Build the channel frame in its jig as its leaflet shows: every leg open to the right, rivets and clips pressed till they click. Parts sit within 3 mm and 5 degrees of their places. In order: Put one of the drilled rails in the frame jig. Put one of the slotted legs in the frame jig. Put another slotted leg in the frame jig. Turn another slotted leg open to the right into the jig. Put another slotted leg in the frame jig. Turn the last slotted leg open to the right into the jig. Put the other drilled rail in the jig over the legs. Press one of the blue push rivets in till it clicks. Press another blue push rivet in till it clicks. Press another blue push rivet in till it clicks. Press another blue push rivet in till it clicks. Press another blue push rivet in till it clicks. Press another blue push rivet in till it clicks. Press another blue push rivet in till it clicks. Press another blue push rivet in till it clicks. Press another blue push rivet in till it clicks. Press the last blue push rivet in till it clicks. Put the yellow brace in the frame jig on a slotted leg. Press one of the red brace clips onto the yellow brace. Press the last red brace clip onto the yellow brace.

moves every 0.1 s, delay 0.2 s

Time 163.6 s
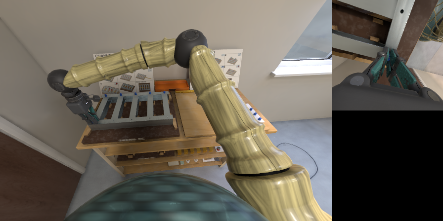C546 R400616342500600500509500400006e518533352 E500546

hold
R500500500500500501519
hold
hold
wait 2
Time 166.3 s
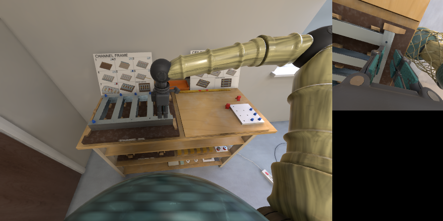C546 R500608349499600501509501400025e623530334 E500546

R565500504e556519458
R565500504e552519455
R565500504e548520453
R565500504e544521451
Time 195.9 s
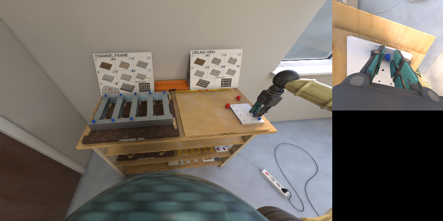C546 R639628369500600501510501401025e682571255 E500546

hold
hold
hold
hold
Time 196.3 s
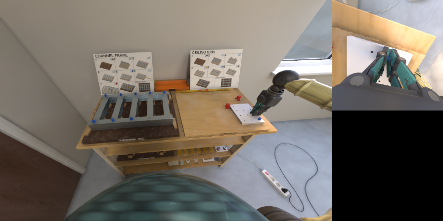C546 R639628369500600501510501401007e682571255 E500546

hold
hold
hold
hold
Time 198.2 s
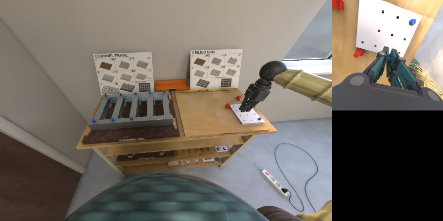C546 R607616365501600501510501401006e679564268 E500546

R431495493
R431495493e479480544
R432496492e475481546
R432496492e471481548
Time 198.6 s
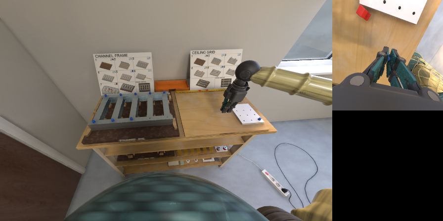C546 R577614362501600501510501401006e671555286 E500546

R431495493e467480549
R431496493e463479549
R432496492e458480549
R431496493e455481548
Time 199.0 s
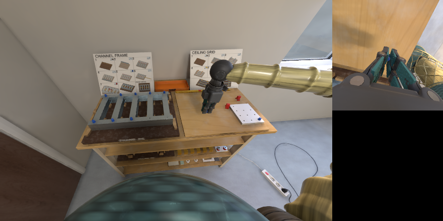C546 R547613358501600501510501401006e657545308 E500546

R431496493e449482547
R431496493e446483544
R431495493e443484541
R432495493e441486538
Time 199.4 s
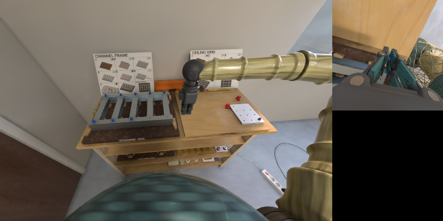C546 R518611355501600501510501401006e634537328 E500546

R433496493e440487534
R436497493e441489529
R445498494e449493522
R457499496
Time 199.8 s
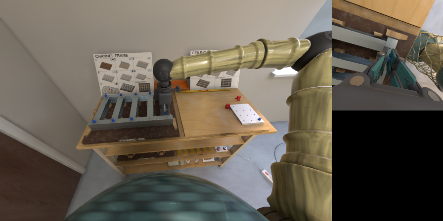C546 R489610351501600501510500401006e608531343 E500546

R471502497
R482506498
R492505500
R498502500
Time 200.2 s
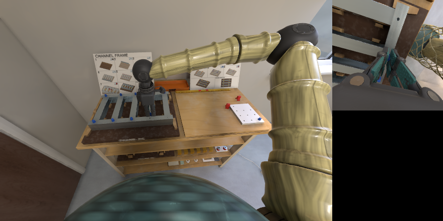C546 R475610350500600501510501401006e594529349 E500546

hold
hold
hold
R499502500
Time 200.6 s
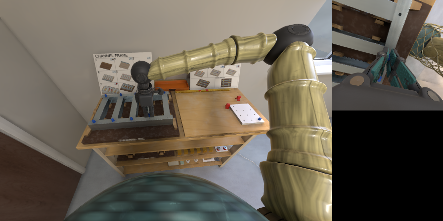C546 R475611350500600501510501401006e594530349 E500546

R500504500
R500506500
R500506500
R499505500
R499505500
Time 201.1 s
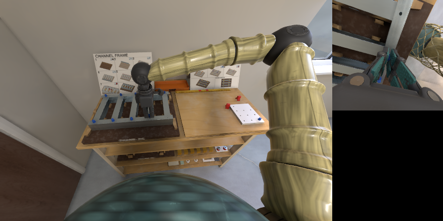C546 R475613350500600500510501401006e593531349 E500546

R500505500
R500505499
R500505499
R500506500
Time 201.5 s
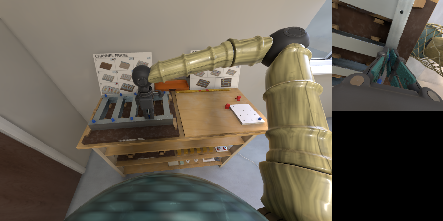C546 R475615350500600501510501401006e593532350 E500546

R500508500499500500500
R500510500
R500510499
R500508499
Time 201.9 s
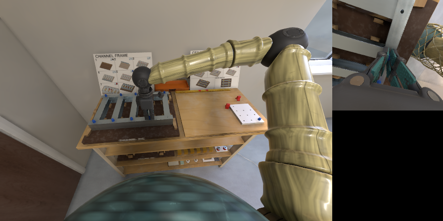C546 R475616350499600501510501401006e593532350 E500546

R500506499
R500503499
R500501499
R500500499
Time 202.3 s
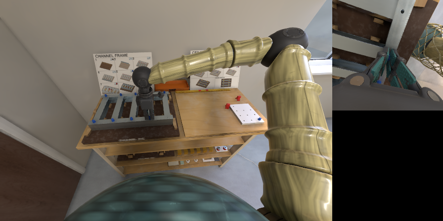C546 R475616350499600500510501401006e593532350 E500546

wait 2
R500500499500500500518
hold
R499500500
hold
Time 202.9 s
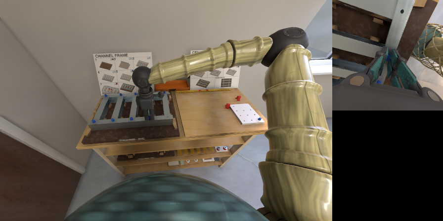C546 R475616349499600500510501401024e593532350 E500546

hold
hold
R501496500
R501487500
R507481500
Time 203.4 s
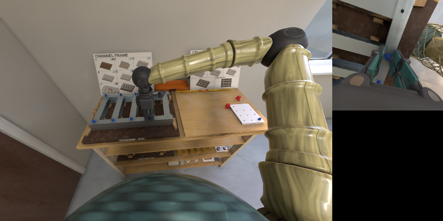C546 R475616349500600500510500401024e593531350 E500546

R520481501e523497490
R536486502
R552493502
R560497502
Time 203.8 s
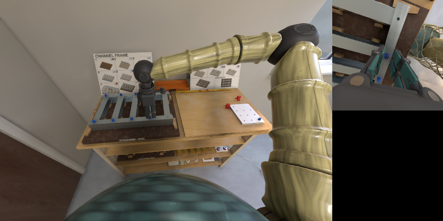C546 R481608350499600501510501401024e603529345 E500546

R563498503
R564499503e559514465
R564500503e557516462
R564501503e554517459
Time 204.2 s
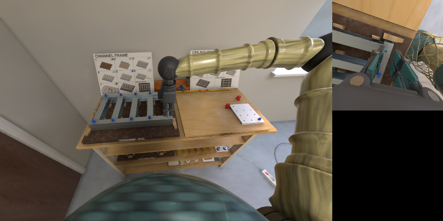C546 R507607351499600501510501401024e630534331 E500546

R563500503e551517456
R564500503e547519454
R564500503e544520452
R564500503e540521451
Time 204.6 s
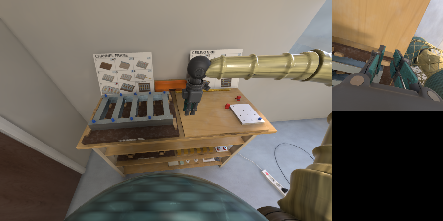C546 R535607353499600501510501401024e653542311 E500546

R564500503
R563500503
R563499503
R564500503
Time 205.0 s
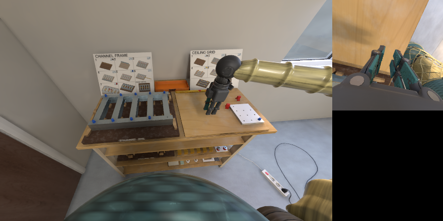C546 R563607354499600501510501401024e669551289 E500546

R564500503
R564500503
R563499504
R563500504
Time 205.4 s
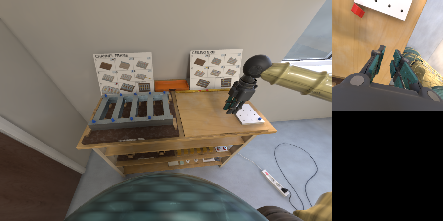C546 R592607356499600501510501401024e678561268 E500546

R564502503
R562506503
R557512503
R548518503
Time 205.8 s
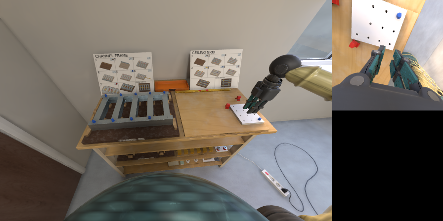C546 R620608357499600500510501400024e682569253 E500546

R534523502
R521525502
R509521502501500499500
R502514501
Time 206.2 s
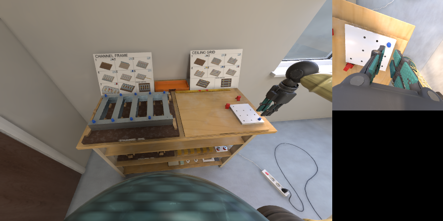C546 R638616358499600500510500400024e683574246 E500546

R499506500
hold
hold
hold
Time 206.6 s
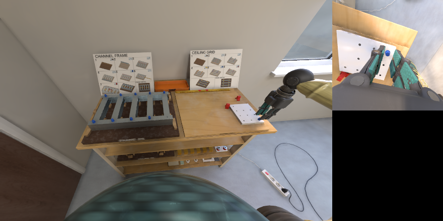C546 R640622358500600501510501401024e683575246 E500546

R500506500
R499513500
R499515500
R499512500
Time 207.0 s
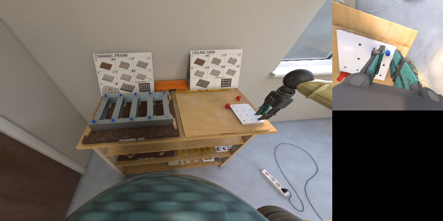C546 R640624359500600501510501401024e683575245 E500546

R499507499
hold
hold
R499499500500500500475
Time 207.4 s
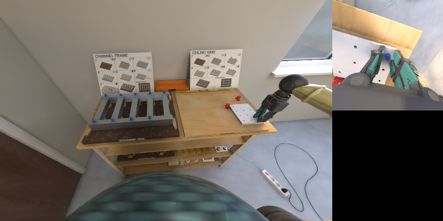C546 R640628358500600501510501401024e683576245 E500546

R500500500
hold
hold
R499500500
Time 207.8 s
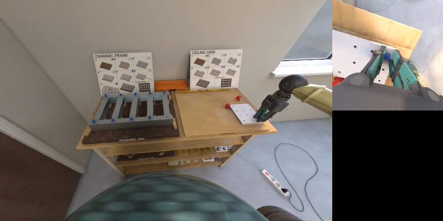C546 R640628358500600501510501401007e683576245 E500546

hold
hold
hold
R499488500
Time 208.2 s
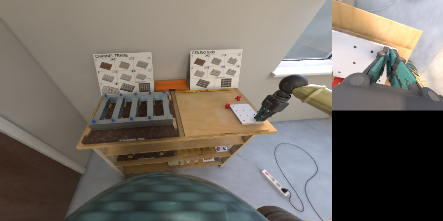C546 R640628358500600501510501401007e683576245 E500546

R498477500
R491475499
R480479499
R463484499
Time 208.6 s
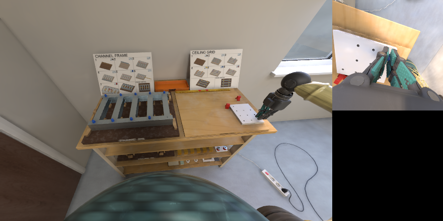C546 R639622358500600501510501401006e683575246 E500546

R448489498
R439492498e495488530
R435494498
R434496497
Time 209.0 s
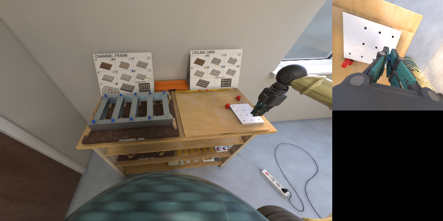C546 R621616358501600501510501400006e682569255 E500546

R435495498
R434496498
R433496498
R434495497
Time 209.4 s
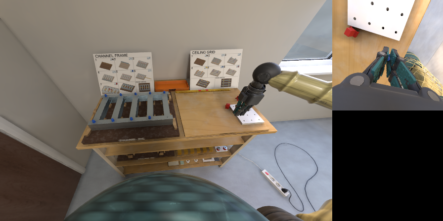C546 R593614357501600501510501401006e677561273 E500546

R434495497e473478551
R434496497e470480552
R434497498e466480552
R434496498500500501500e461478552
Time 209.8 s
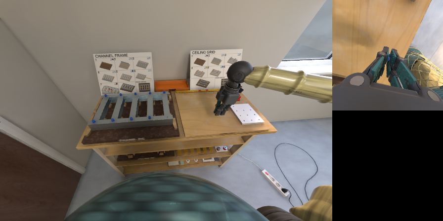C546 R564612355501600501510501401006e666550295 E500546

R434495498e456478551
R434495498e453480549
R434496497e449482547
R436496498e449484543
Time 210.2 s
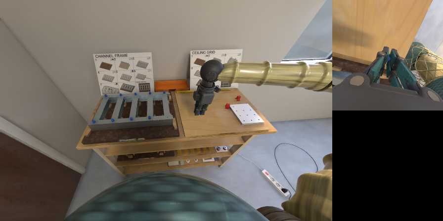C546 R536611354501600501510501401006e647540318 E500546

R441497498e450487537
R451498498e457490529
R461500499500500501500e466494522
R474503499
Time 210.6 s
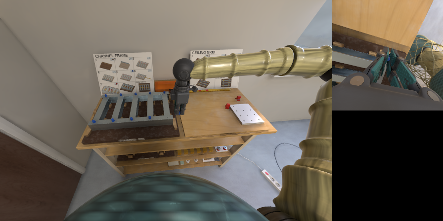C546 R510609352501600501510500401006e626534334 E500546

R484506500
R493504500
hold
R500500500
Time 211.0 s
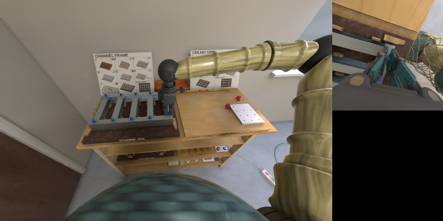C546 R499611352500600500510500401006e618533339 E500546

hold
hold
hold
R500501500
R500504500
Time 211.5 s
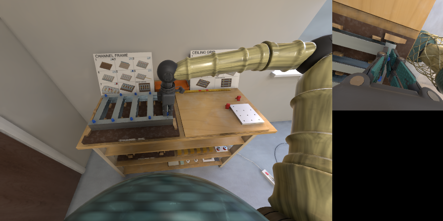C546 R499611352500600501510501401006e618533339 E500546

R499505500
R499505500
R500505500
R500506500
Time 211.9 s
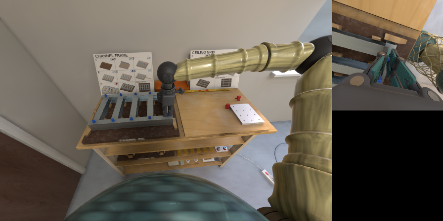C546 R499613352500600500510500401006e618534339 E500546

R500506500
R499505500
R499505500
R499505500
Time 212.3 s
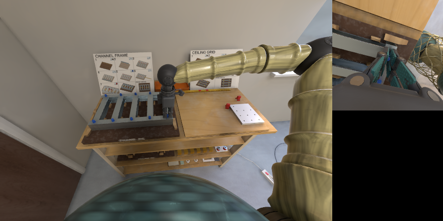C546 R499616352500600500510500401006e618535340 E500546

R500507500
R500509500
R499511500
R499510500
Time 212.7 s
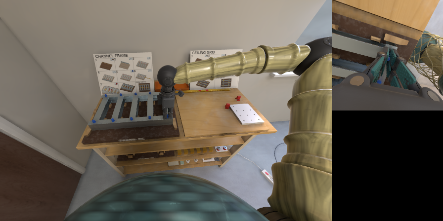C546 R499616352500600501510501401006e618536340 E500546

R499501501
hold
hold
hold
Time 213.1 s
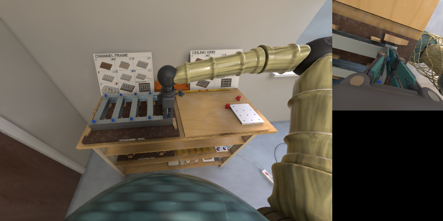C546 R499616352500600500510500401006e618535340 E500546

hold
hold
R500500500
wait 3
R499500500500500500520
hold
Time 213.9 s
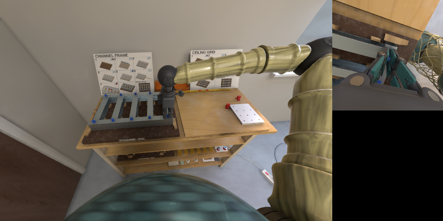C546 R499616352500600501510501401006e618535340 E500546

hold
hold
hold
hold
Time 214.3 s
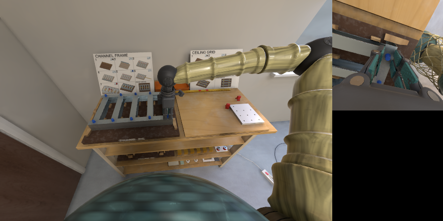C546 R499616352500600501510501401026e618535340 E500546

hold
R500493500
R501483501
R509479508
R520482517
R533489529
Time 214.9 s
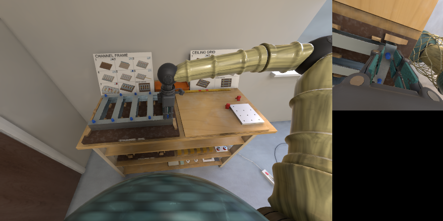C546 R500611353499600501510501401026e620533338 E500546

R542494538
R547497542e530513482
R548499544500501499500e528516484
R549500544
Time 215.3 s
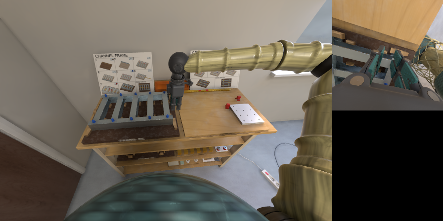C546 R515607367499600500510500401026e632536330 E500546

R548501544
R548501544
R548500544500500500500
R549500544
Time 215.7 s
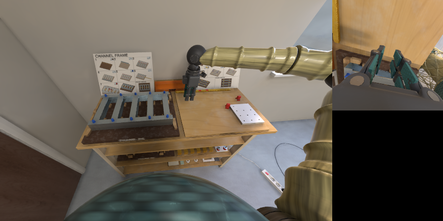C546 R537607386500600500509500400026e641541324 E500546

R549501544
R548500544e505509498
R547500544e503509500
R547501544e500508503
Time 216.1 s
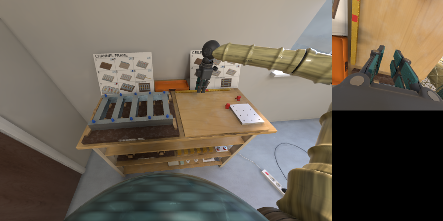C546 R558607406499600499509499400026e645545321 E500546

R548503544
R545508542
R541514539501501499500
R532520531
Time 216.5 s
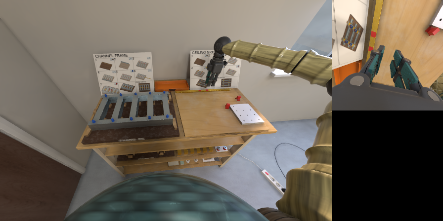C546 R580607425499600499509499400026e644549324 E500546

R522526521
R511526511
R503521505
R499513501
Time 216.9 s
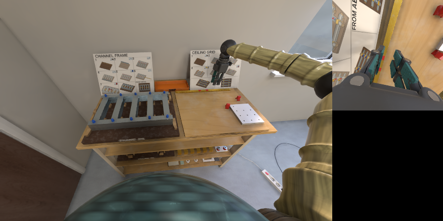C546 R593617437500600499508499400026e642553327 E500546

hold
hold
hold
hold
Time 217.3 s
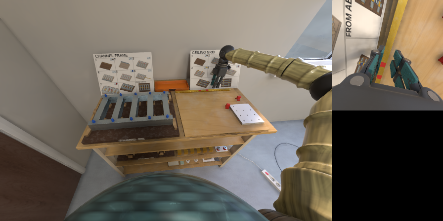C546 R593622438500600500508500400026e642555327 E500546

R499507501500499500510
R499513502
R499517502
R499518500
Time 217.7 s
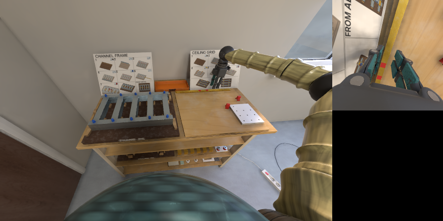C546 R593625438500600500509500400036e642556328 E500546

R499517499
R500513499
R500507500
hold
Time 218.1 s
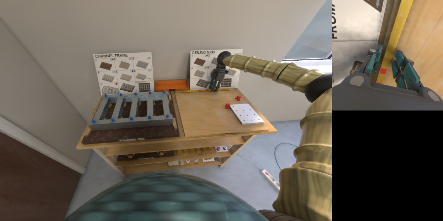C546 R593632438500600500509500400036e641559329 E500546

hold
R499500499501500500464
hold
hold
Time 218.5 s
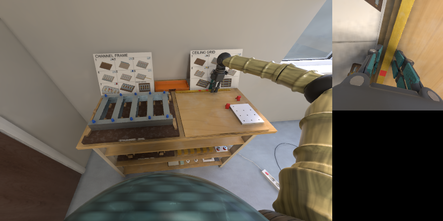C546 R593632438500600500509500400035e642559328 E500546

hold
hold
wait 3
R499490500
R499480498
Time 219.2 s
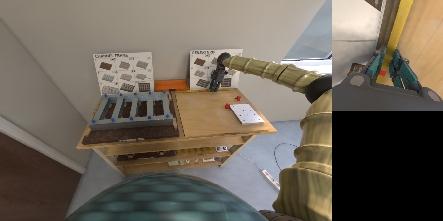C546 R593632438500600501509501400020e642559328 E500546

R496475487500500500500
R493476474e515494484
R490483460
R488489450
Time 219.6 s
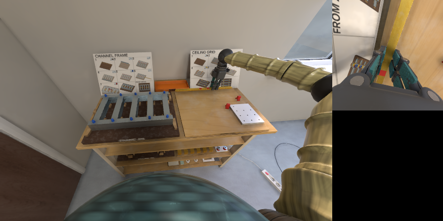C546 R591624433501600501509501400020e645555324 E500546

R486494444500499500500
R485496444
R486498448
R488499454499500500500
